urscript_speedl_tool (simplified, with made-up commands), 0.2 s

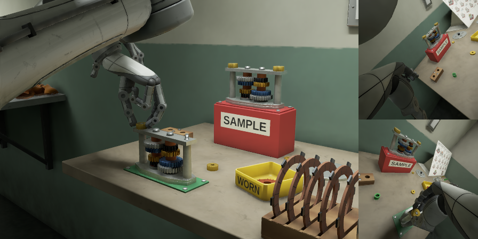R -82 192 830, 0 100 0, 98 0 -18, 19, tips 15 31 134, 26 64 135, 7 68 136, -11 47 60. L -166 114 1059, 0 100 0, -92 0 -39, 104, tips 9 10 133, 25 -112 135, 6 -113 135, -11 -113 131. Camera 303, 0 23 97, 100 1 0

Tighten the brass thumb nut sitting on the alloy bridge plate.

right: speedl(in_tool([0.000, 0.001, 0.002, 0.00, 0.00, 0.00]), a=5)
right: rq_move(209)
right: set_thumb([-0.002, -0.005, -0.003])
right: set_index([0.001, 0.006, 0.000])
right: set_middle([0.001, 0.005, 0.001])
right: set_ring([0.000, 0.000, 0.000])
left: speedl(in_tool([0.000, 0.000, 0.000, 0.00, 0.00, 0.00]), a=5)
left: rq_move(0)
left: set_thumb([0.000, 0.000, 0.000])
left: set_index([0.000, 0.000, 0.000])
left: set_middle([0.000, 0.000, 0.000])
left: set_ring([0.000, 0.000, 0.000])
